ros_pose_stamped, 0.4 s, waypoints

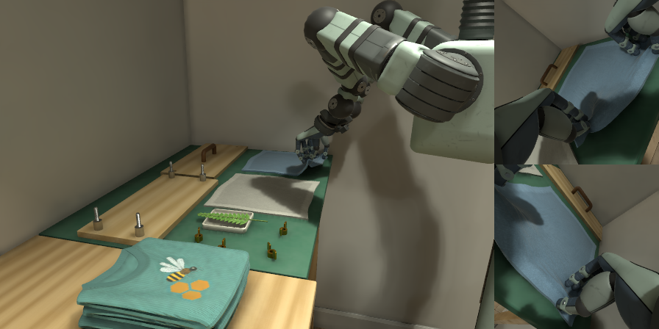R 507 -216 15, 5 0 -100, 96 28 5, 20, tips 12 10 105, 18 40 105, 3 46 106, -11 39 103. L 456 -60 49, 2 0 -100, -100 -7 -2, 0, tips 13 -30 104, 17 -41 105, 3 -42 104, -10 -39 103. Base. Camera -60 889 378, 59 -74 -31, -78 -62 -1
right_pose: {position: {x: 0.5072, y: -0.2164, z: 0.0151}, orientation: {x: 0.601, y: 0.799, z: 0.015, w: 0.020}}
right_gripper: {position: 0.0196}
right_thumb: {thumb_x: 0.0118, thumb_y: 0.0104, thumb_z: 0.1048}
right_index: {index_x: 0.0178, index_y: 0.0395, index_z: 0.1046}
right_middle: {middle_x: 0.0030, middle_y: 0.0457, middle_z: 0.1064}
right_ring: {ring_x: -0.0108, ring_y: 0.0394, ring_z: 0.1025}
left_pose: {position: {x: 0.4556, y: -0.0598, z: 0.0494}, orientation: {x: -0.733, y: 0.681, z: -0.006, w: 0.007}}
left_gripper: {position: 0.0000}
left_thumb: {thumb_x: 0.0134, thumb_y: -0.0305, thumb_z: 0.1038}
left_index: {index_x: 0.0172, index_y: -0.0412, index_z: 0.1052}
left_middle: {middle_x: 0.0031, middle_y: -0.0424, middle_z: 0.1038}
left_ring: {ring_x: -0.0104, ring_y: -0.0386, ring_z: 0.1026}
base: {forward: 0.0000, left: 0.0000, turn_left: 0.000}

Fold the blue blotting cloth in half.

right_pose: {position: {x: 0.5060, y: -0.2174, z: 0.0111}, orientation: {x: 0.601, y: 0.799, z: 0.015, w: 0.019}}
right_gripper: {position: 0.0000}
right_thumb: {thumb_x: 0.0146, thumb_y: 0.0381, thumb_z: 0.0998}
right_index: {index_x: 0.0166, index_y: 0.0296, index_z: 0.0999}
right_middle: {middle_x: 0.0038, middle_y: 0.0352, middle_z: 0.1026}
right_ring: {ring_x: -0.0107, ring_y: 0.0382, ring_z: 0.1023}
left_pose: {position: {x: 0.4558, y: -0.0602, z: 0.0492}, orientation: {x: -0.732, y: 0.681, z: -0.005, w: 0.007}}
left_thumb: {thumb_x: 0.0139, thumb_y: -0.0464, thumb_z: 0.0978}
left_index: {index_x: 0.0162, index_y: -0.0285, index_z: 0.1000}
left_middle: {middle_x: 0.0034, middle_y: -0.0414, middle_z: 0.1033}
left_ring: {ring_x: -0.0104, ring_y: -0.0385, ring_z: 0.1026}
